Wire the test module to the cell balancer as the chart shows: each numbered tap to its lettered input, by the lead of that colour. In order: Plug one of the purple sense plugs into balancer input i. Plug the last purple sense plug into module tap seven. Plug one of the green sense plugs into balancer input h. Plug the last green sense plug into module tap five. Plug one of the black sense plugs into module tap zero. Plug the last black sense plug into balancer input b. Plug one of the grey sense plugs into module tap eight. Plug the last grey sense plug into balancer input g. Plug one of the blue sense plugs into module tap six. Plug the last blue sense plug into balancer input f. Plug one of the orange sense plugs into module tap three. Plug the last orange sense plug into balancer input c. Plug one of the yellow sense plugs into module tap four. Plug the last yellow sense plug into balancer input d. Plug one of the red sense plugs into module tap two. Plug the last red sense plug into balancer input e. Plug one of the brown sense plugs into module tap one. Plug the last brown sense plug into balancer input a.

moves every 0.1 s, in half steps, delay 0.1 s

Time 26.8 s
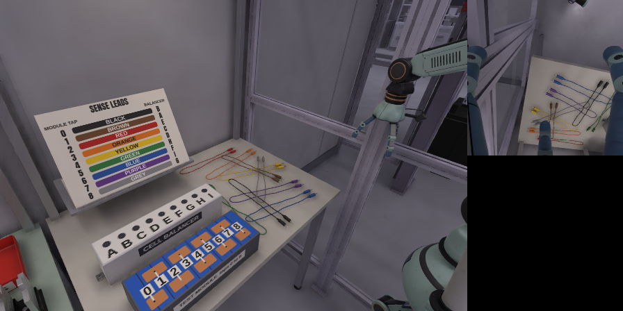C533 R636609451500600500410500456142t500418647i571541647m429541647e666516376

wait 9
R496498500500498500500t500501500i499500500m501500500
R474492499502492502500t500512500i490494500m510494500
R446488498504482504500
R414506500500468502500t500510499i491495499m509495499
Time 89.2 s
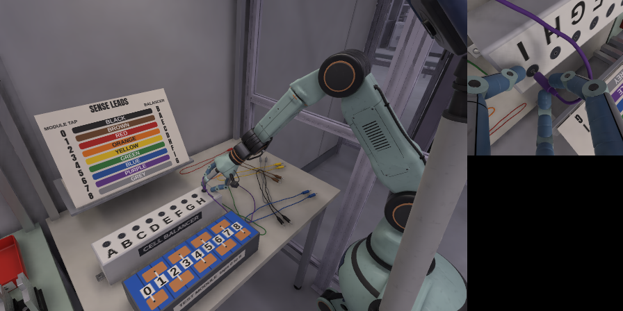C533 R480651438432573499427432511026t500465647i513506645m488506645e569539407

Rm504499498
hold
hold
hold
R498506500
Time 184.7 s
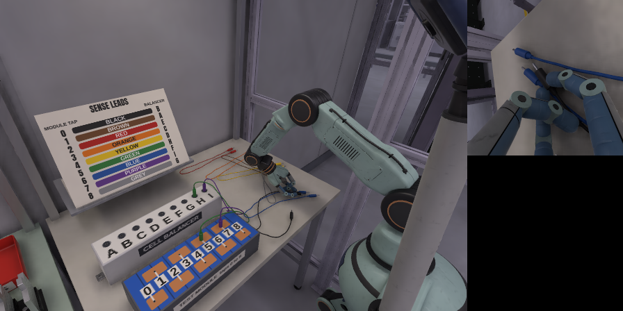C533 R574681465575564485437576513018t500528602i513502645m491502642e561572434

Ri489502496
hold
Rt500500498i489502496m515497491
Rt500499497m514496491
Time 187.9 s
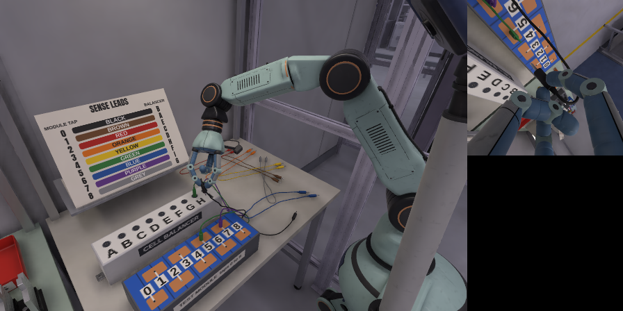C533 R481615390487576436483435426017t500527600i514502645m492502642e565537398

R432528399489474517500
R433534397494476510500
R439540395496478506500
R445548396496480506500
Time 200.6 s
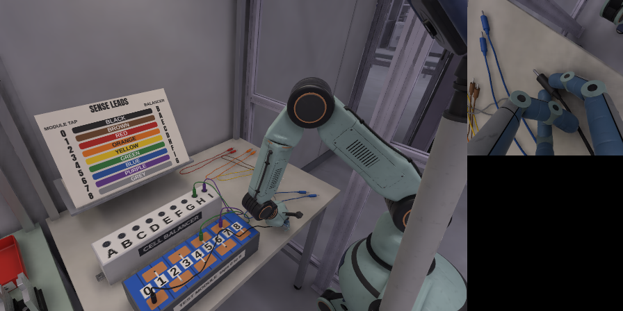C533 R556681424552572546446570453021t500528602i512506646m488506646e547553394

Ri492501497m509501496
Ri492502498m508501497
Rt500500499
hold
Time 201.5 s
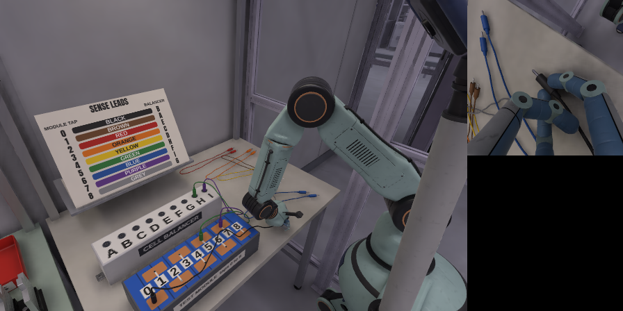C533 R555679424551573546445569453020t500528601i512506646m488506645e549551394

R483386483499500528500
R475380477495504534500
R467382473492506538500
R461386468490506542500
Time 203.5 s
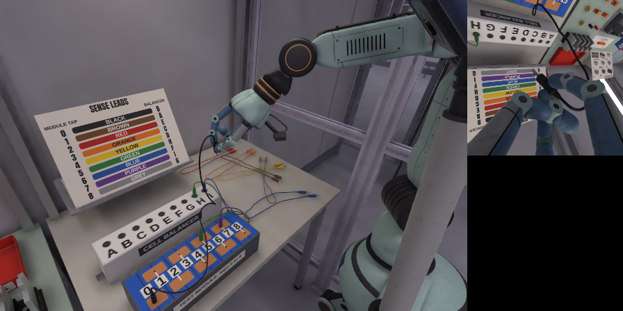C533 R493575381436576490439442447021t500528601i512507646m488506645e618516378

R400444452483488525500
R396450455483490525500
R392456457483492525500
R386464459483492523500
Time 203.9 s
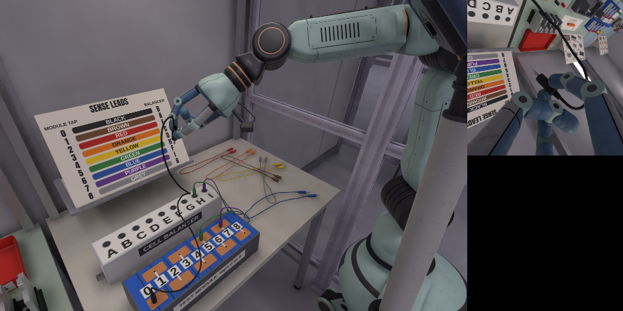C533 R471561371425562475455426451021t500528601i512507646m488506645e604517379

R384476463485494521500
R377492469485496519500
R377514477487498517500
R385544491488500511500
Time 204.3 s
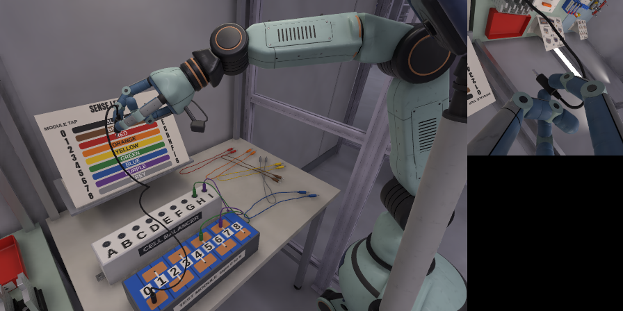C533 R446554363419547466468415458021t500528601i512507646m488506645e584523380

R398570506488502505500
R419594522490506498500
R439608531494508492500
R460616536497508488500
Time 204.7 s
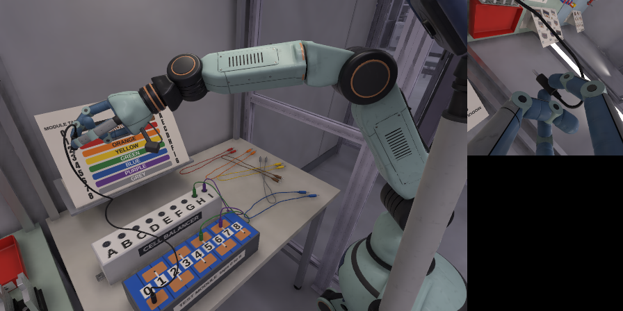C533 R425567363417542464470411465021t500528601i512507646m488506645e563534380

R474620539499506486500
R486620541499506484500
R494620540497506482500
R500620538497506482500
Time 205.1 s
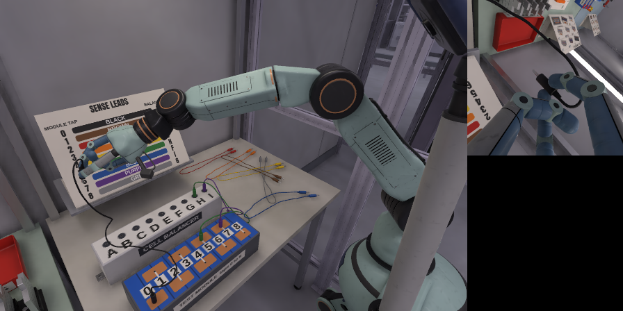C533 R419593372420550467460414468021t500528601i512507646m488506645e553543383

R502618536499506482500
R505620534499506482500
R507620530497504482500
R509622524497504482500
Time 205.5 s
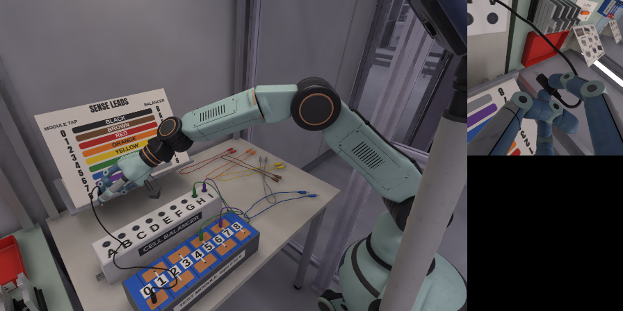C533 R419619380426560469447420471021t500528601i512507646m488506645e546552387

R507618520499504484500
R505600512499502488500
R502572506498502490500
R502540502
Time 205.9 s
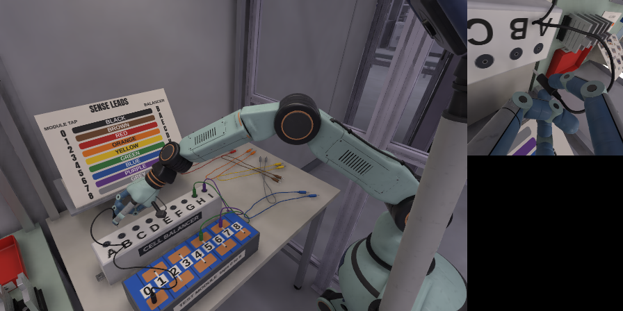C533 R421644384433567469438426474021t500528602i512507646m488506645e539563390

hold
hold
hold
R500500500
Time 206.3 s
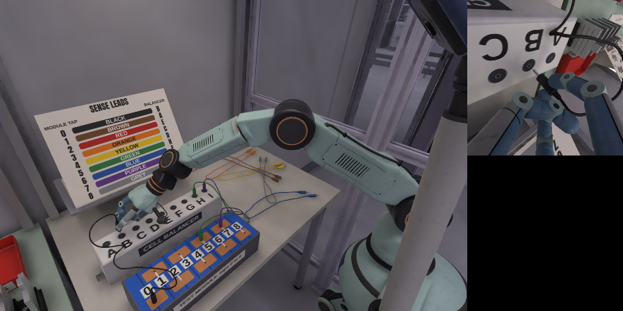C533 R421649384434569469436427475021t500528601i512507646m488506645e538566390

R500500500502498500500
R502504500504496502500
R504508500506494504500
R504508500
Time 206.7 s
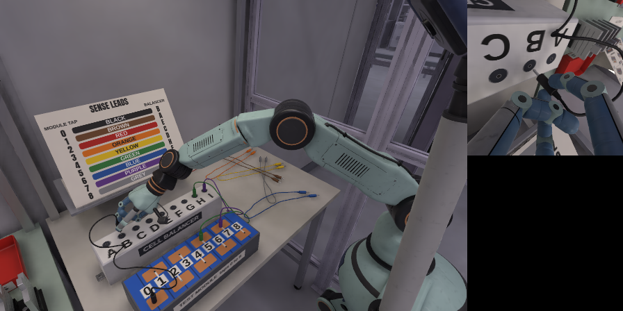C533 R421650384434569469437427472021t500528601i512507646m488506645e538566390

R502508500
R500510500
R500512500
R500514500
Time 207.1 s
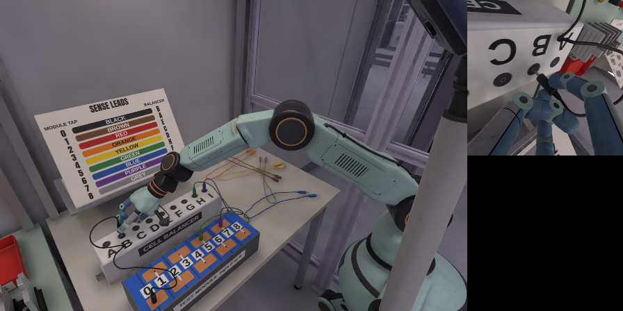C533 R422652384434569470438427470021t500528601i512507646m488506645e537566390

R500514500
R500514500
R500512500
hold
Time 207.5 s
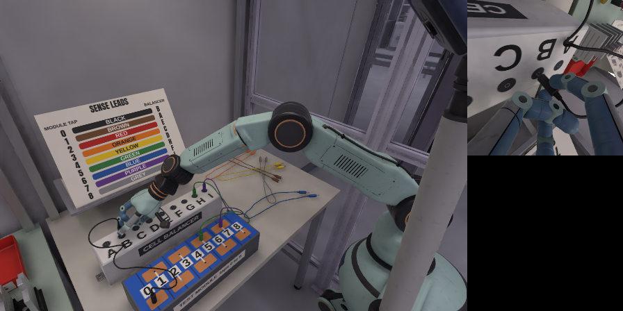C533 R422654384434569469438427470021t500528601i512508646m488507645e537567390

hold
hold
Rt500500501i504502500m494503500
Rt500500499i507504500m493504499
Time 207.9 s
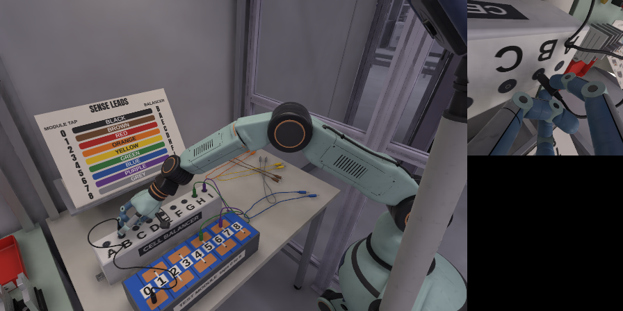C533 R422654384434568470438427471022t500528602i512508646m488507645e537568390

Rt500500498i508504499m493504499
Ri505503500m495503500
Ri500499501m500500502
Rt500500501i498498501
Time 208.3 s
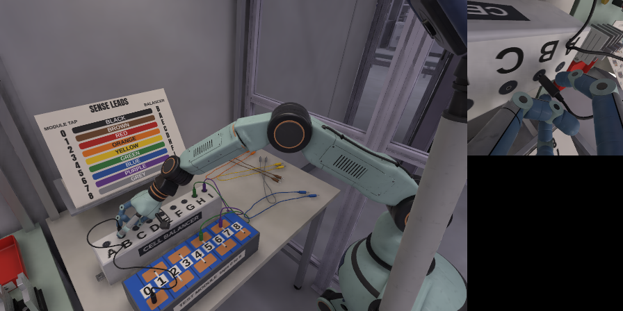C533 R422655384434569470438427470033t500528600i519512646m481511644e537568390

hold
Rt500500502m502499501
Rt500500502i499499500
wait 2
R498492498
R498484498
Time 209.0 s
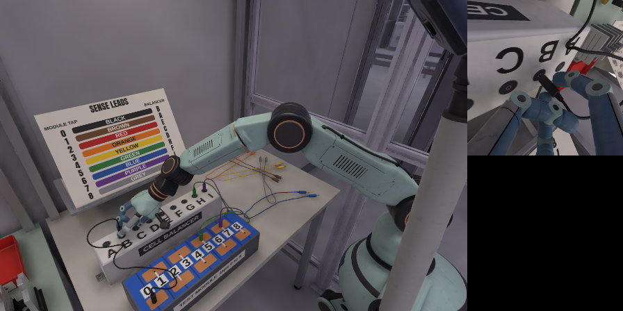C533 R422655384434569470438427471029t500528602i517510646m483510647e537568390

R498480498
R498482500
R498488500
hold
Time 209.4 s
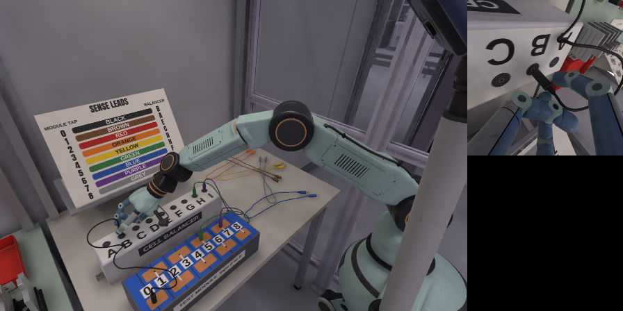C533 R421651384434569470438427471028t500528603i517510646m483510647e537566390

hold
hold
Ri488493495m512493496
Ri485491492m515491492
Ri486492492m515492492
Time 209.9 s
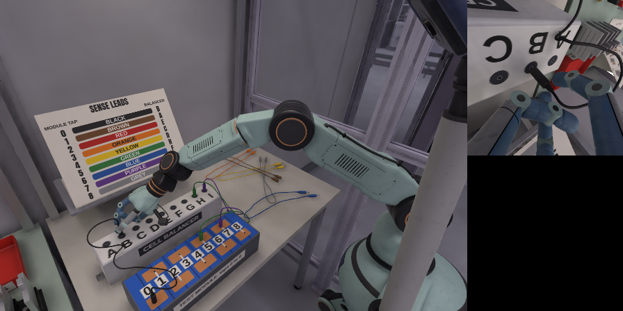C533 R421651384434569470438427471025t500528603i514509646m485508646e537566390

Ri486492491m514492491
Ri485494490m515494490
hold
Rt500500498i486496491m515497491
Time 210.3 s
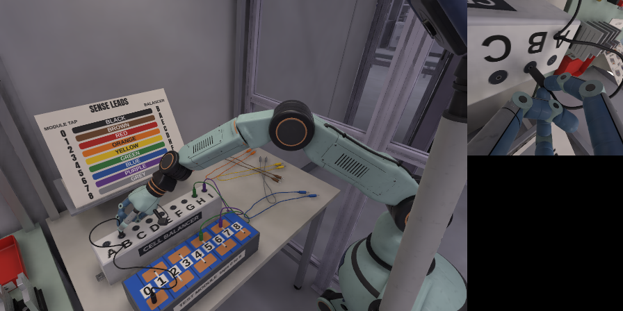C533 R421650384434569470438427471015t500528603i509502642m491502643e537566390

Rt500500497
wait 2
R498508500
R498514500
R498522500
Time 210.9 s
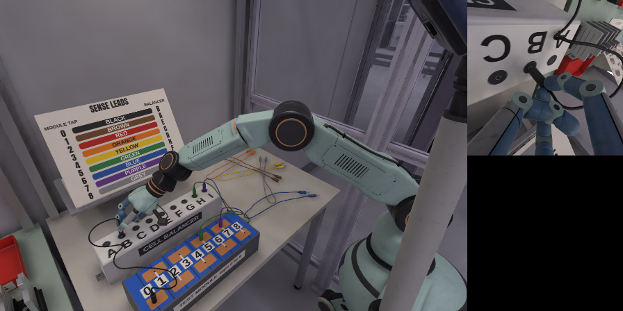C533 R421651384434568469438427471015t500528600i509503642m492502642e537566390

R498528500
R500526498
hold
R500508498
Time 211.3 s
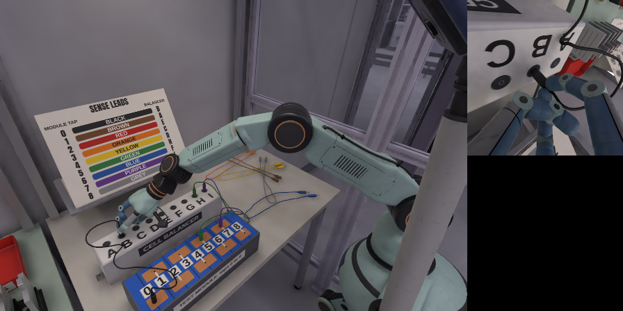C533 R420653384433568470439427471016t500528600i509505642m492504642e536568390

R498498498t500499499
R498496498
hold
Rt500500501i486497492
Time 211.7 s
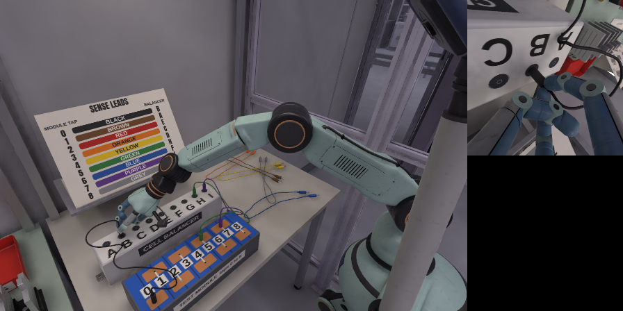C533 R420652384434569470438427471014t500527599i509502642m492502642e537567390

Rm515498492
Rt500501502i504503500m496503500
Rt500501502i507504499m493504499
Rt500501502i507504499m493504499
Ri507504499m493504499
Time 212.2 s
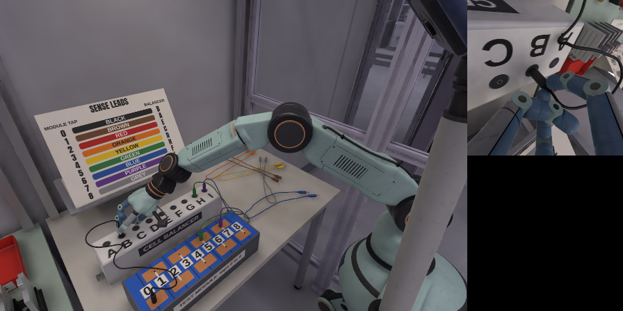C533 R420652384434569470438427471021t500528601i513505641m488505641e537567390

Rt500499498i506504503m494505503
Ri501502504m498503504
Ri497501503m502501503
Ri497500503m502500503
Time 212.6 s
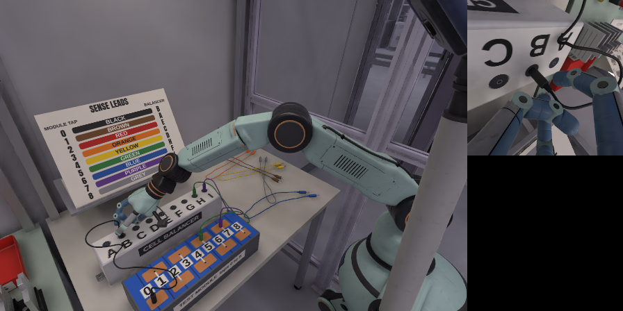C533 R420652384434569470438427471030t500528600i518509644m482509644e537567390

Ri499501502m501500502
Rt500501501
hold
Rt500501502
Rt500500502
R504498504
R525488515500502498500
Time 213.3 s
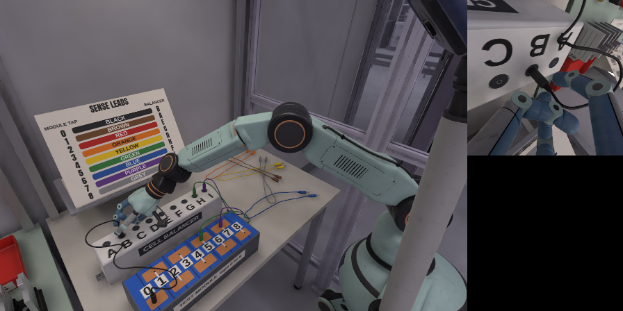C533 R420652384434569470438427471029t500528602i517510646m483509647e537567390

R549474532500504494500
R576468551502504490500
R595472564503506486500
R601476570505506482500
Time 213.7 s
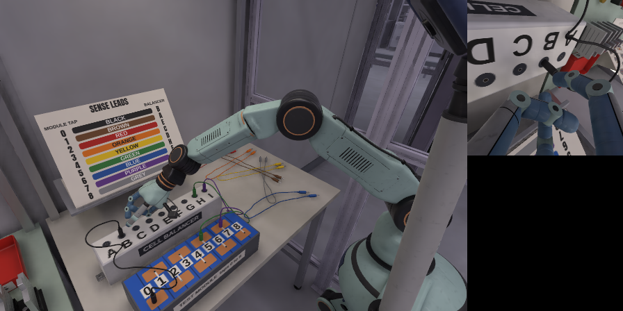C533 R430648390436571471435430472028t500528602i517510646m483509647e543558393

R603480574507506482500
R603486576507506482500
R601490574507506482500
R601492574509506480500
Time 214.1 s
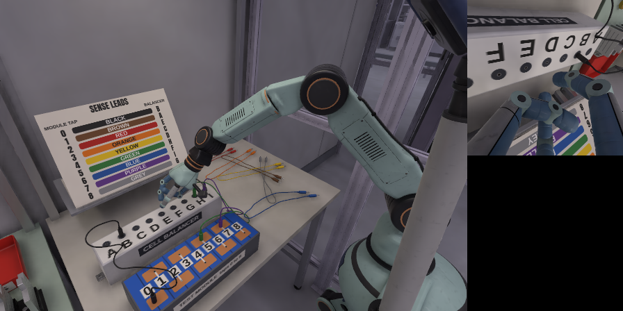C533 R453643406443579478426439472028t500528602i517510646m483509647e556544397

R603494574509508480500
R603496576509510480500
R603498576509510480500
R601502576509510480500
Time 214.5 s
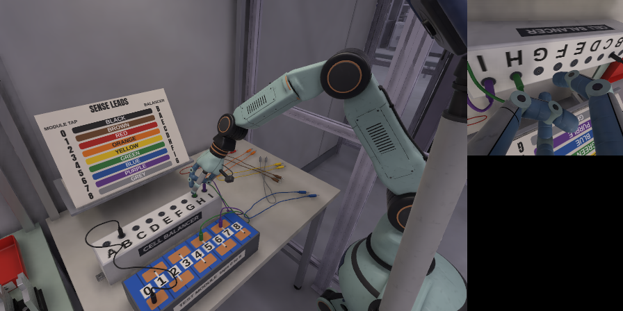C533 R476642422453587486417451474028t500528602i517510646m483509647e568536400

R601504576509510478500
R601508576509510478500
R601510576509512478500
R603516578509514478500
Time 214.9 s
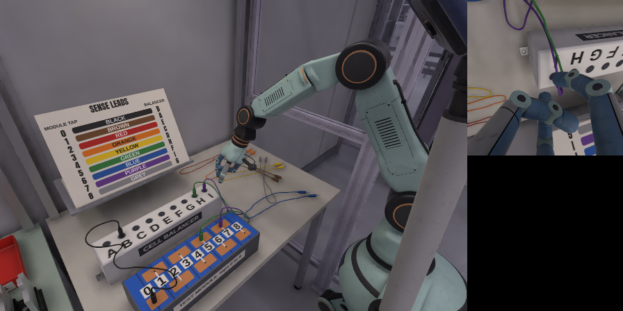C533 R498643438466594494409465478028t500528602i517510646m483509647e576532402

R599520576509514478500
R597528576507516476500
R595536574503516476500
R591550570501514476500
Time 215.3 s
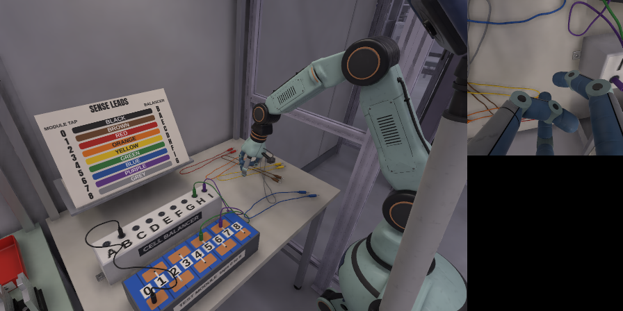C533 R521647454481598502403481487028t500528602i517510646m483509647e581531406

R581564565499514478500
R556570546497510482500
R529564525495504486500
R510540510
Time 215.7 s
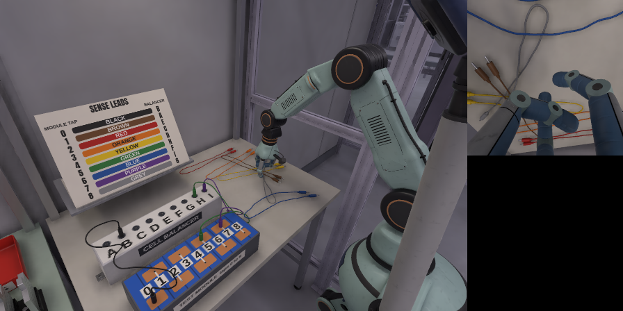C533 R538660467496600501400496496028t500528602i517510646m483509647e579538416

R504514502500500496500
hold
R500500500
Rt500489514i489494488m511494487
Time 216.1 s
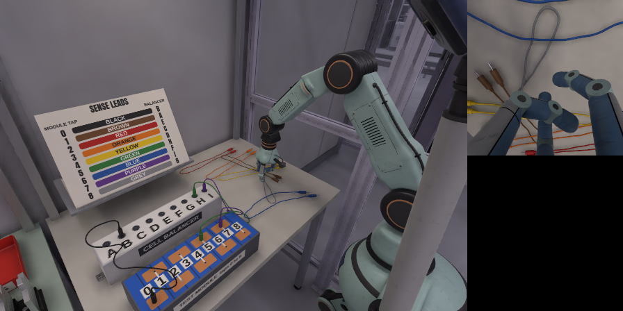C533 R540665468500600500400500496028t500528602i517510646m483509647e577541420

R500506500t500463528i497498487m504498486
R502514498t500463526i499499489
R502520496t500471515
R502524494t500485506
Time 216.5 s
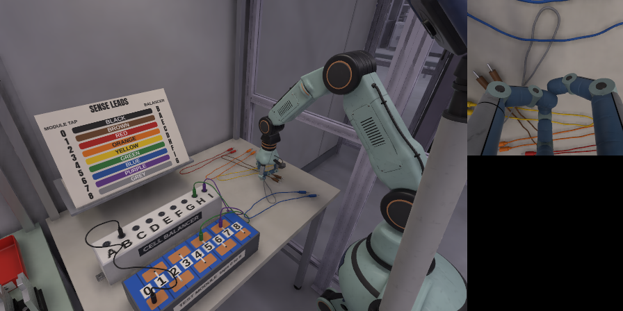C533 R540666468500600500400500496002t500500626i512506634m488506634e577542420

R504524494502502500500t500493503
R504526494
R504526494t500499501
R504524494
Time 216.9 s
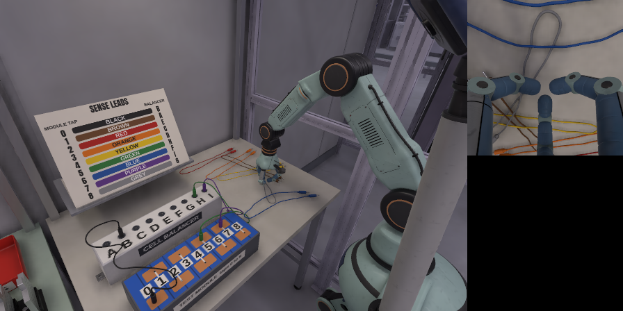C533 R540672467500600501400500497014t500485633i513507633m487507633e575544421

R502520496
R502516496
hold
hold
